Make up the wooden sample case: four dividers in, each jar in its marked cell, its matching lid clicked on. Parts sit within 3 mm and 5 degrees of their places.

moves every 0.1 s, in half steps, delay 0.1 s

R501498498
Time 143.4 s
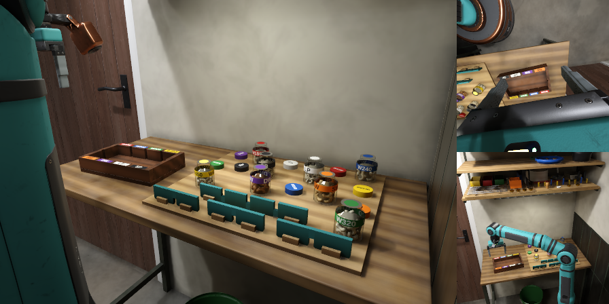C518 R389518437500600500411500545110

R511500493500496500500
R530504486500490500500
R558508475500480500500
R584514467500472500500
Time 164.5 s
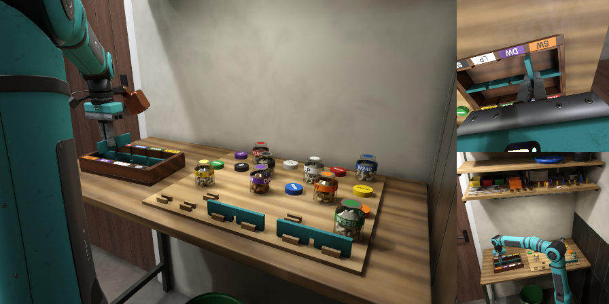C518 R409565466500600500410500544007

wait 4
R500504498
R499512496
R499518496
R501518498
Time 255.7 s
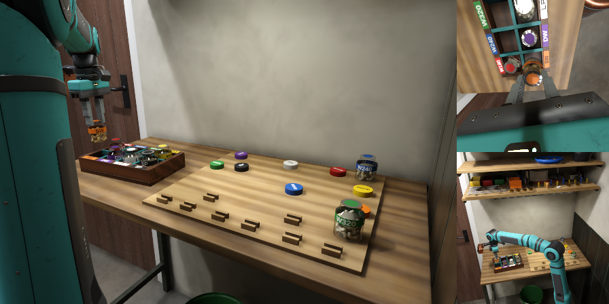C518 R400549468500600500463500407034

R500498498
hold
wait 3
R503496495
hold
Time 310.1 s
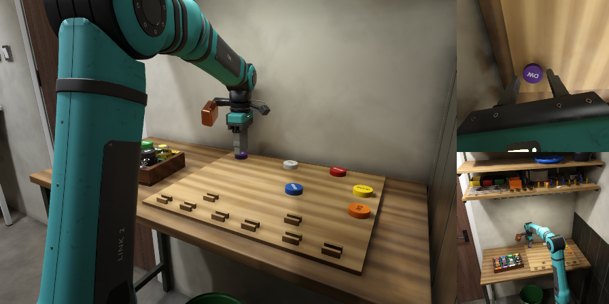C518 R510578480500600500463500407055

R500510498500500500500
hold
hold
R500496498500500500460
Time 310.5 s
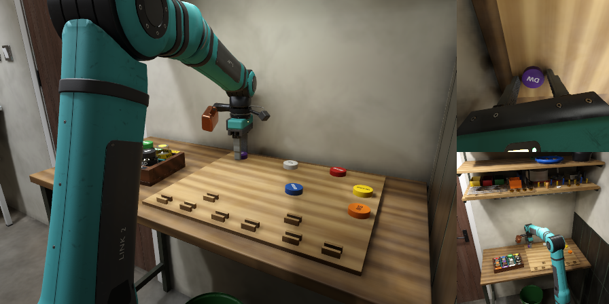C518 R510581480500600500463500407055

R500496498500500500460
R500496498500500500460
R501498498500500500490
R501498498500500500490
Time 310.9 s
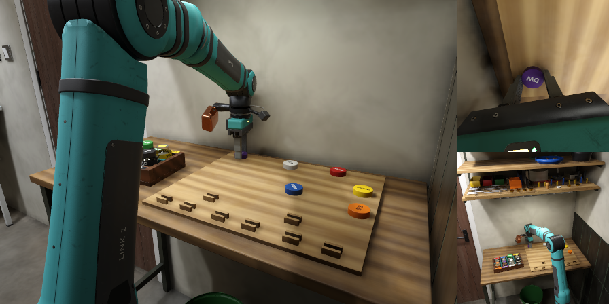C518 R510581480500600500463500407042

R500498498500500500490
hold
hold
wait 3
R501478498
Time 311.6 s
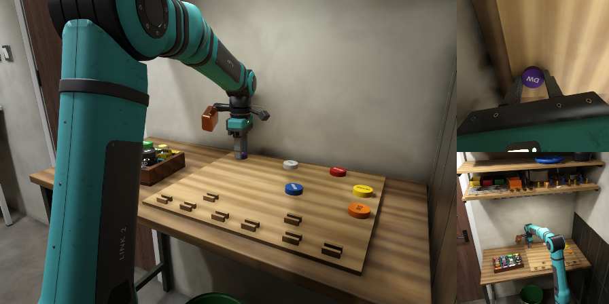C518 R510581480500600500463500407042

R500456498
R493424498
R482404494
R463394491
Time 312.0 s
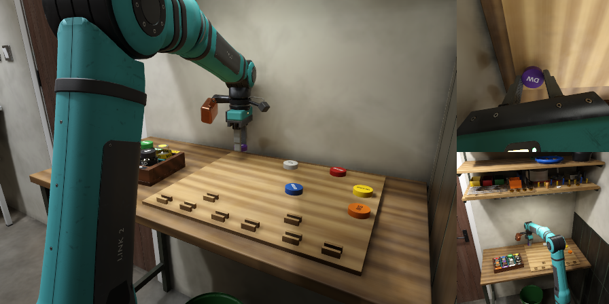C518 R509572480500600500463500407042

R441400486
R417416482
R402434479
R391454476
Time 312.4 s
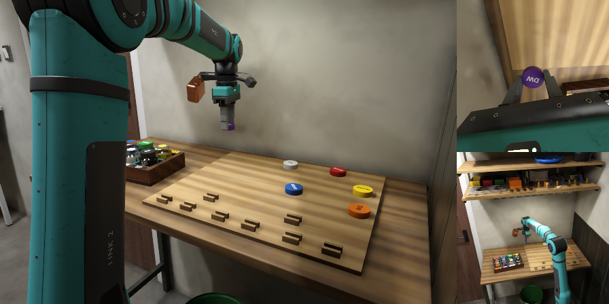C518 R497555477500600500463500407042

R385468475
R382482474
R380490474
R380496474
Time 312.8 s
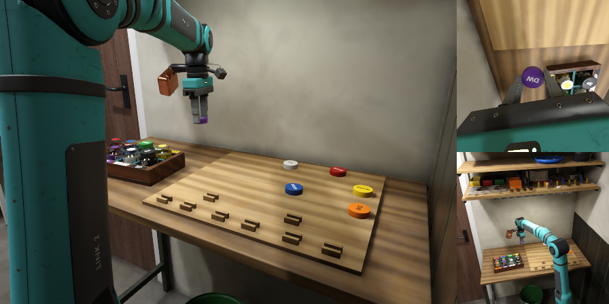C518 R476550473501600500463500407042

R380496474
R380498472
R380498472
R380500472
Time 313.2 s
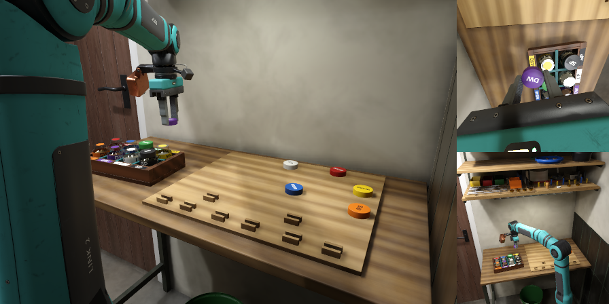C518 R453549468501600500463500407042

R380500474
R380498474
R385498475
R397502476
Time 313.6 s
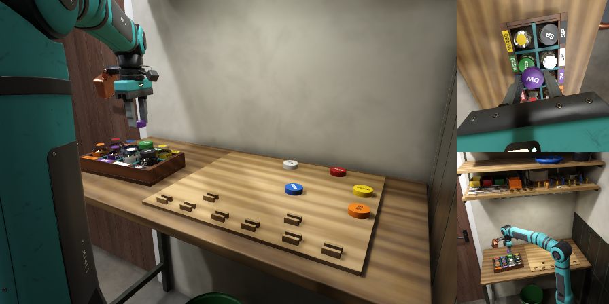C518 R431549464501600500463500407042

R415506480
R441510486
R465512492
R484508496
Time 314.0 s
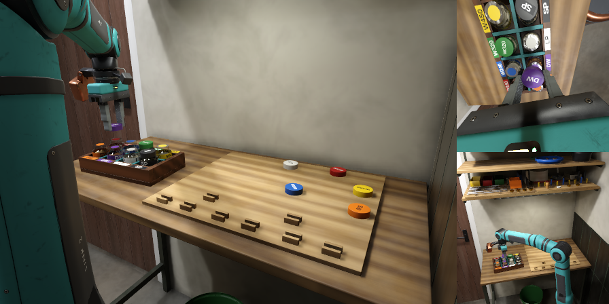C518 R416551461500600500463500407042

hold
hold
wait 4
R501512498
R501528498
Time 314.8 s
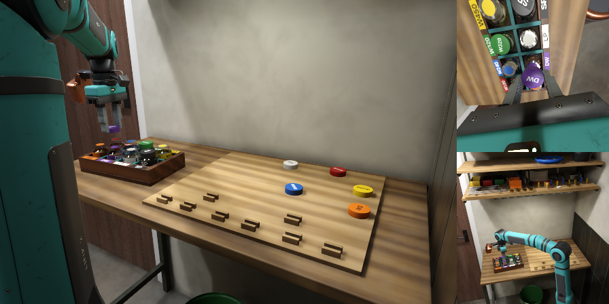C518 R415552460500600500463500407042

R501544498
R501550496
R501542496502500500500
R499528496
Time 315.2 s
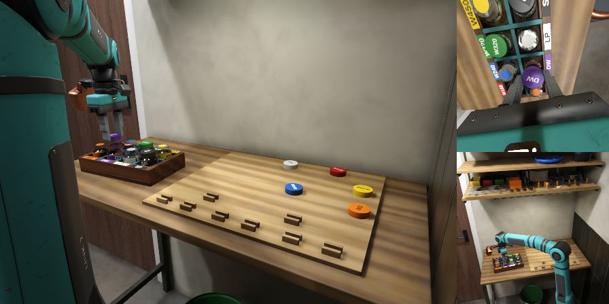C518 R415559460500600499463499407042

R500520498
R501520498
R501522498
R501520498
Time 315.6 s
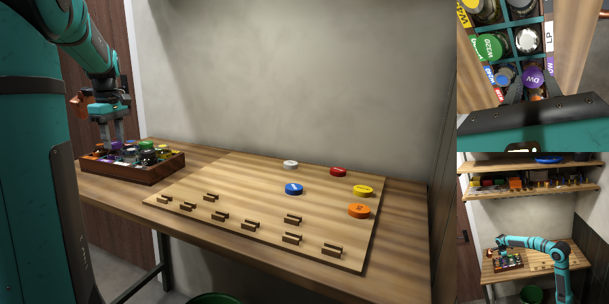C518 R415565460500600500463500407042

R500514498
R501514498
hold
hold
R501504498
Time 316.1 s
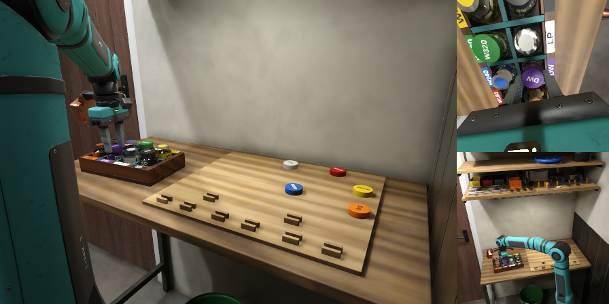C518 R415567460500600501463501407042

R501492498
R501486498
R501482498
hold
hold
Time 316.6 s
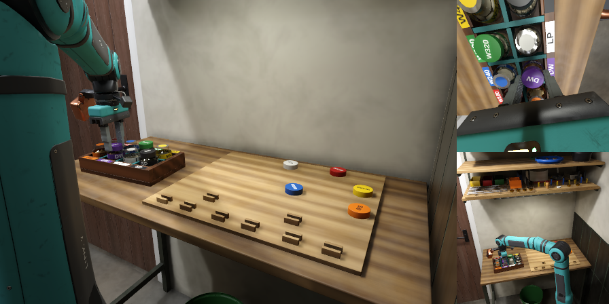C518 R415565460500600500463500407042

R500496498
hold
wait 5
R501504498
R500510498
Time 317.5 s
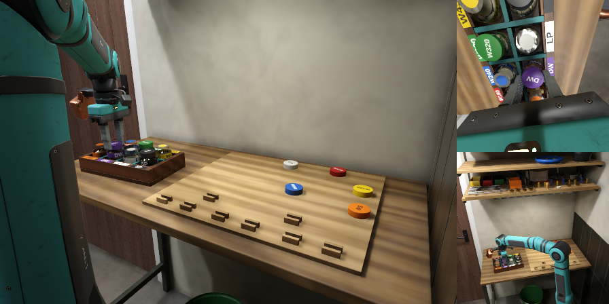C518 R415565460500600500463500407042

R500510498
R500506498500500500513
hold
hold
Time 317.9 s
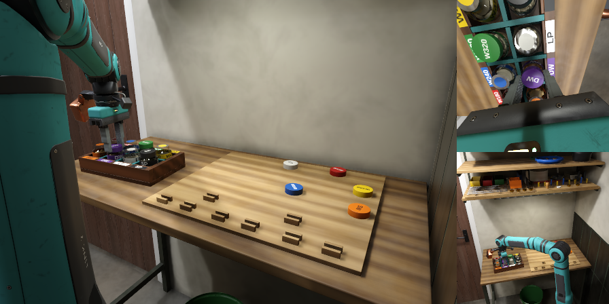C518 R415567460500600500463500407052

hold
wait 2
R501478498
R508458498
R534444498
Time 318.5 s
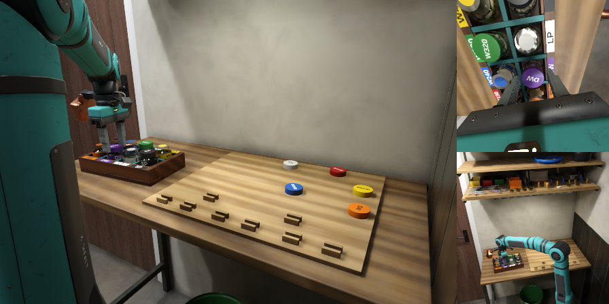C518 R415565461500600500463500407055

R569448495
R599462494
R617480491
R626492491
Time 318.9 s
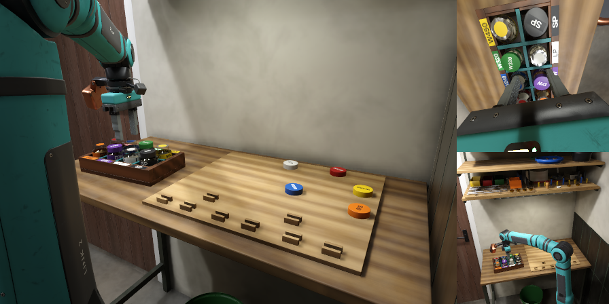C518 R428557460500600500463500407055

R628496493
R628498493
R630500492
R630500492
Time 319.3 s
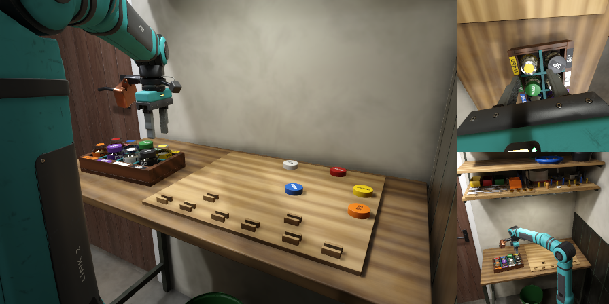C518 R451556459499600500463500407055

R630498492
R630498492
R630498494
R630498494
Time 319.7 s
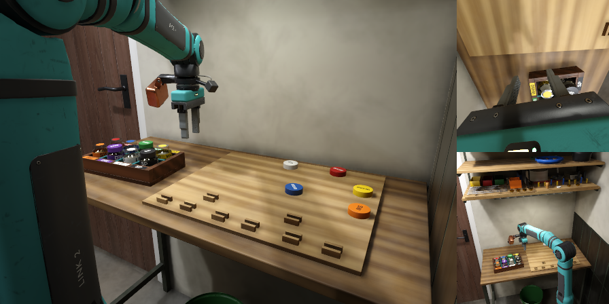C518 R475556458499600500463500407055

R628498493
R628500493
R630500492
R630500494
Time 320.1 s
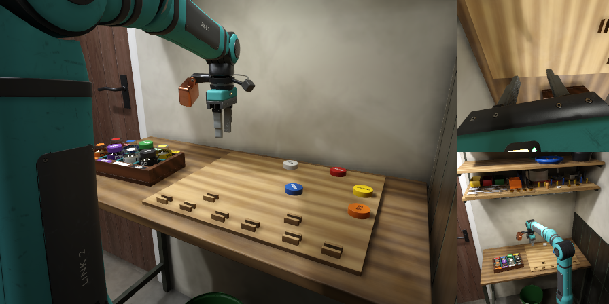C518 R499556457499600500463500407055

R630500492
R628504493
R628510493
R624524494
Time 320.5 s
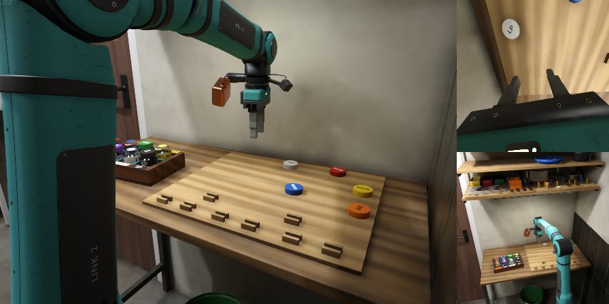C518 R523557456499600500463500407055

R616538494
R590554496
R561562497
R531556499
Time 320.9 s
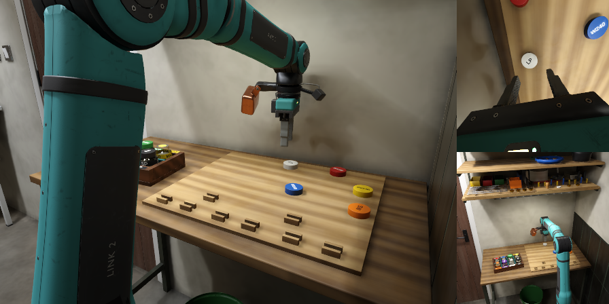C518 R543565455499600500463500407055

R512540499
R501520498
hold
hold
